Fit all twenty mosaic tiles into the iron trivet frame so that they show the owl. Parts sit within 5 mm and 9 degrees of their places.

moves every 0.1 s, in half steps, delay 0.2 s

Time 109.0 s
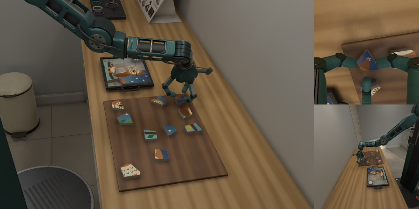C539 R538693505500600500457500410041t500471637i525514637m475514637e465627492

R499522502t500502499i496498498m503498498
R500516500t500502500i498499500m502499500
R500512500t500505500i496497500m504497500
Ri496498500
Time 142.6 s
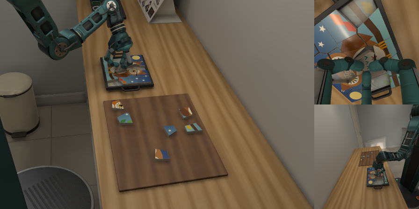C539 R476692550500600500430500571009t500487636i511506636m489507636e420652516

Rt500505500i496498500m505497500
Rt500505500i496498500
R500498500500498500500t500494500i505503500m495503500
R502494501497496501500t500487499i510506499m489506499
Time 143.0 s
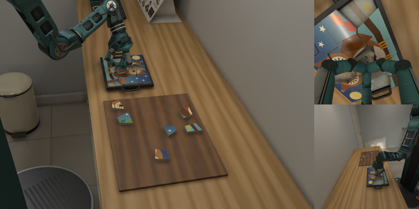C539 R476692550500600500430500571000t500492637i508504637m493504637e420652516

R502490501495490501500t500482499i515509499m485509499
R502492504493484500500t500484501i515509500m485508500
R504494505491480499500
R507496504488476500500
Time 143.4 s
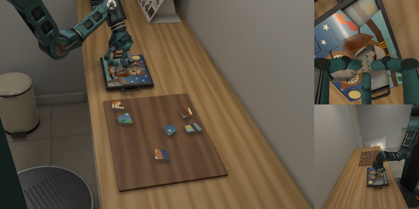C539 R476690550500600497425502566032t500475637i520512636m480512636e420652517

R507496504486472501500t500498499
R506498506485468502500
R504500505485466502500t500500499
R505500503485468502500
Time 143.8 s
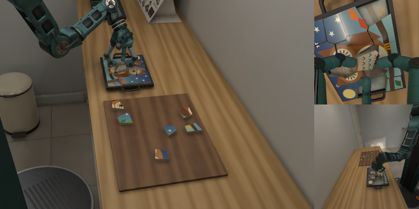C539 R478690551501599487413507549043t500470637i526515636m474515637e420651519

R505502503486468501500
R506502506486470501500
R504502505486472501500
R504500505488476500500
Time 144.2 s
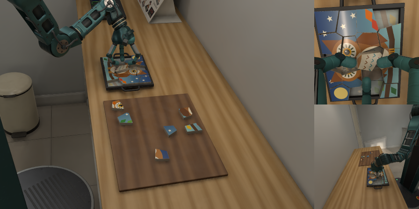C539 R479690551504597476404510527043t500470636i526515636m474515637e419651520

R503502502493480500500
R502502501495486501500
R500506500
R500514500498498499500
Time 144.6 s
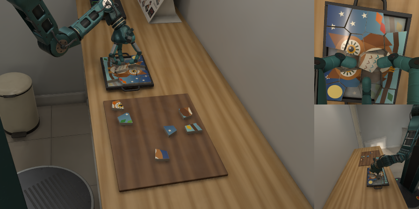C539 R480690552507595471401511512043t500470636i526515636m474515637e418651520

R500518500
R500518500500500500500
R498514499
R498508496
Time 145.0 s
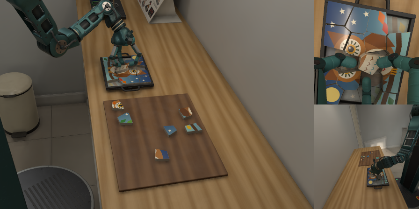C539 R480693552508595470401512510043t500470636i526515636m474515637e418652519

R497504498500496500500
R495500497502492501500
R495500497502486501500
R495500497503482499500
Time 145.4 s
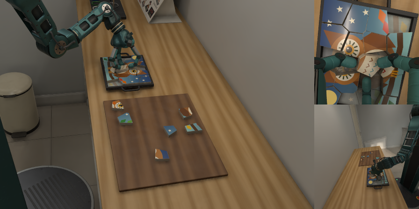C539 R479695551508595470401511509043t500470636i526515636m474515637e417652519

R495500497503478499500
R493500496502478501500
R493500496502478501500
R493502496502480501500
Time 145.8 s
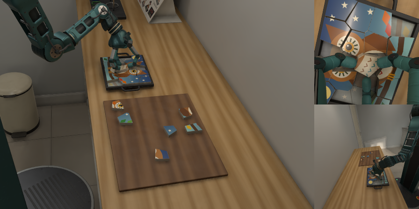C539 R478694551512596473401511493043t500470636i526515636m474515637e414654514

R495500497502482501500
R494500499502486501500
R494500499500490500500
R497500498500496500500
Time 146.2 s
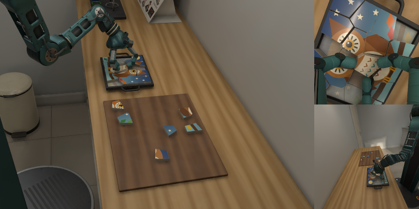C539 R477695550515596476402510480043t500470636i526515636m474515637e411655510

R498502499
hold
R500500500t500498500i502501500m497502500
R501498503m496502500
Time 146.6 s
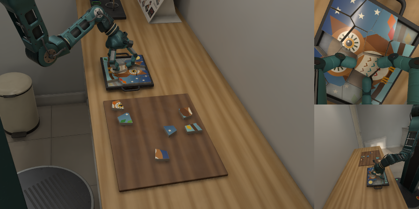C539 R476695550515596477403510479043t500470636i526515636m475515636e410656509

R502494504502500501500t500498500
R502484504507500504500m497502500
R503480499514500508500m499500500
R504482498522500513500m501500500
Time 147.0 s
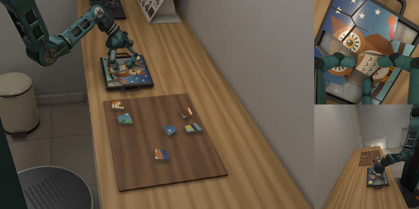C539 R477694550514596478403510479048t500468636i528516636m471516636e411655510

R503488495526498516500
R501492494526498516500
R501496494521500512500
R501498498510500506500
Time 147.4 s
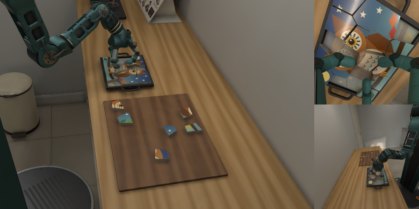C539 R477690550503600495402502479048t500468636i528516636m472516636e412656507

R502498501503500502500
hold
R500500500
R500502500498500503500
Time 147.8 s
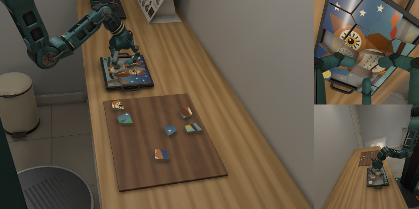C539 R477690550500600500402500479048t500468636i528516636m472516636e413656506

R499506502498500511500
R498510503498500515500
R498514503497500517500
R496512502497500512500
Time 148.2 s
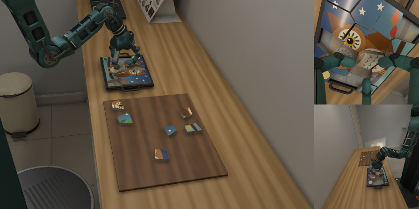C539 R476691550494600499402494479048t500468636i528516636m472516636e415655508

R496508500
R494506499
R493504500
R493502503
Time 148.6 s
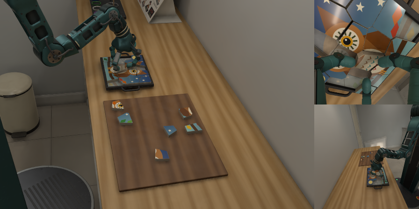C539 R475693551488599498403488480048t500468636i528516636m472516636e416655509

R495500504
R495500504
R496502502
hold
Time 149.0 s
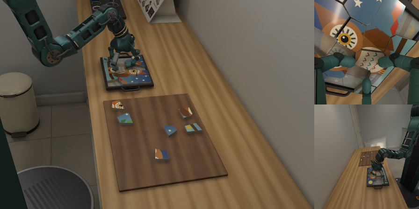C539 R474694551488599498403488479048t500468636i528516636m472516636e416655509

R499500502
R502498501
R504496500
R504492500499500497500
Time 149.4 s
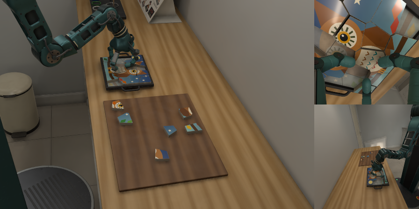C539 R474694552488599498403488480048t500468636i528516636m472516636e416655509

R503486502502500492500
R502486501503500488500
R500492500502500485500
R500496500502500485500
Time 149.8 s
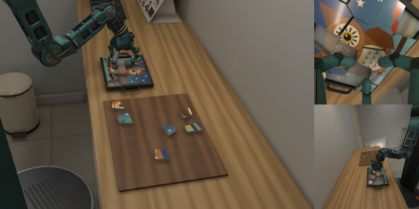C539 R475691552493600499402493480048t500468636i528516636m472516636e415655508

hold
hold
R501492498500502500500
R501486491500506500500
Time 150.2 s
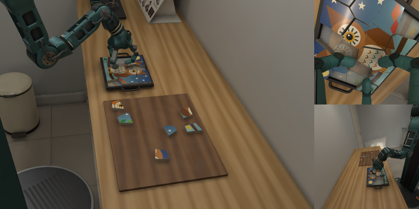C539 R475691552500600500402500479048t500468636i528516636m472516636e412656507

R503486472500518500500
R506490448500532500500
R510490426500546500500
R510492410499558502500
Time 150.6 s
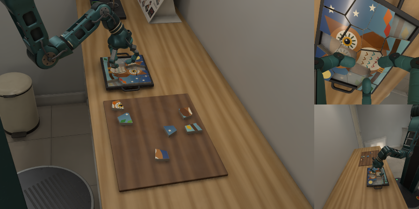C539 R476688546500600500400500492048t500468636i528516636m472516636e412656505

R513494398499568502500
R513494393500572500500
R515496390498576499500
R515498390497576501500
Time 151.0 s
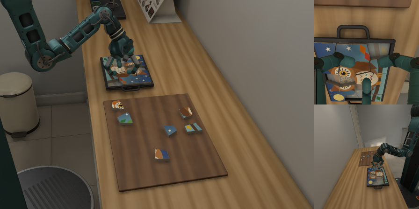C539 R479687525500600501408499538048t500468636i528516636m472516636e411656502

R514502389497578501500
R514504389497578501500
R515508390497578501500
R515508390497576501500
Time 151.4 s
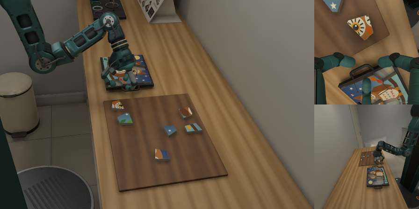C539 R482687502500600501443499582048t500468636i528516636m472516636e414656499

R514510396497572501500
R513512402498566499500
R512512418498554499500
R507512439499540502500
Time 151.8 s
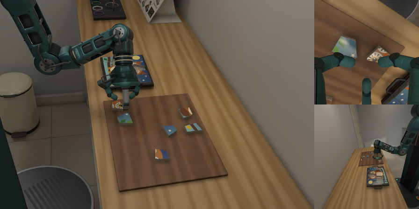C539 R485689483500600500486500599048t500468636i528516636m472516636e420655497

R504514467499522502500
R502516489
R500514500498502499500
R499508502
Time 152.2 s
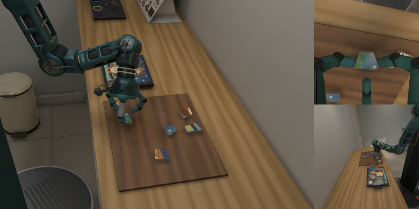C539 R487692472499600500511500599048t500468636i528516636m472516636e426653493

R500504500
hold
hold
hold
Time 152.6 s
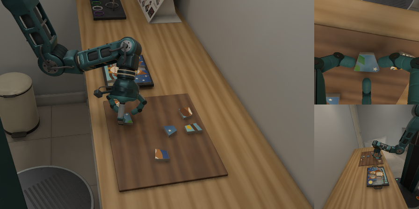C539 R487693472500600500512500599048t500468636i528516636m472516636e425653493

R501510503500498500500
R501520503
R499522502
R500518500t500502500i498499500m503499500
R500512500t500504500i496497500m504497500
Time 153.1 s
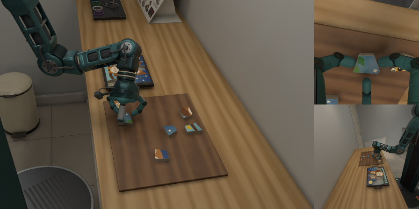C539 R487696472500600500511500599048t500468636i528516636m472516636e425654493

Rt500504500
R500502500t500503500i496497500m504498500
Rt500501500i499500500m501500500
Rt500504498i495497497m504497497
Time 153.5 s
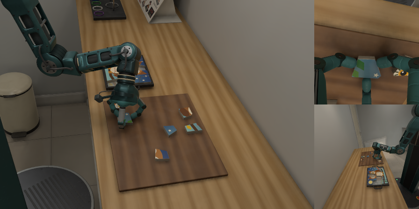C539 R487698472500600500511500599041t500471637i525514637m475514637e424654493

Rt500507497i491495495m509495495
R500500500t500509495i488493493m511493493
R500490500
R499480502m510494495
R504466512500496500500
R511458528500490500500
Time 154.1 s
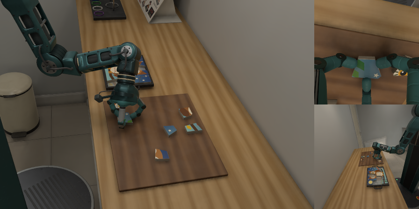C539 R487697472500600500511500599039t500472636i524514636m476514636e424654493

R522462556500482500500
R530470581500474500500
R536472599500468500500
R539474606500466500500
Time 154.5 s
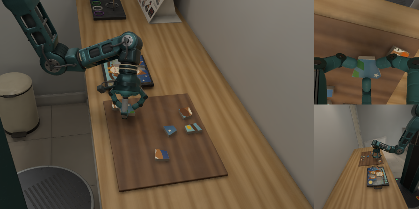C539 R490689480500600500502500600039t500472636i524514636m476514636e428652497

R538478600502470501500
R531484587502474501500
R523490563503482499500
R515494542501488498500
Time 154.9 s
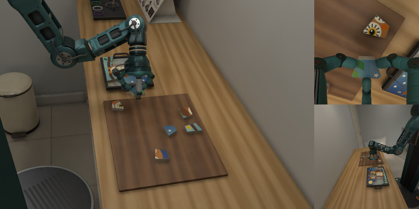C539 R496685499500600499481501598039t500472636i524514636m476514636e433650503

R507496519
R503498507
hold
hold
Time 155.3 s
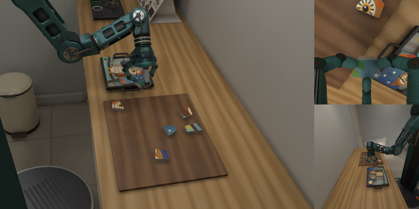C539 R500683509500600499471501596039t500472636i524514636m476514636e436648507

B500500499
B496500492
B488500479
R498498496 B479501463
R495496492 B471501449
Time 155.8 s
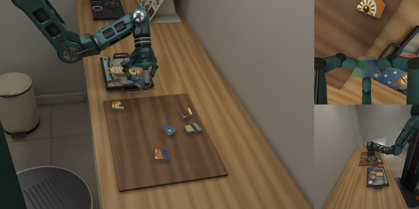C539 R499684506500600499474501597039t500472636i524514636m476514636e435648504

B465502438
R496498495 B461502431
B459503428
B459503428
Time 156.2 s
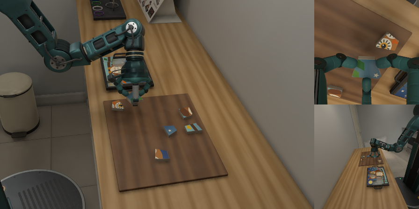C539 R492683480500600500489500599039t500472636i524514636m476514636e430648492

B461502432
B465502440
B471502449
B479501461
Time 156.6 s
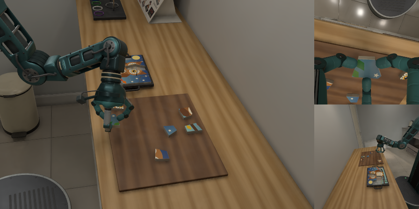C539 R473683445500600500511500599039t500472636i524514636m476514636e413648469

B487501478
B496500490
R506502506 B505500489
B515500476
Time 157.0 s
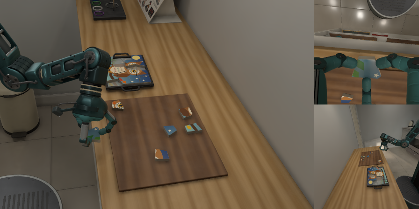C539 R464683434500600500519500598039t500472636i524514636m476514636e407648462

R504502500 B523500458
R503502495 B530499444
B535498433
B539498427
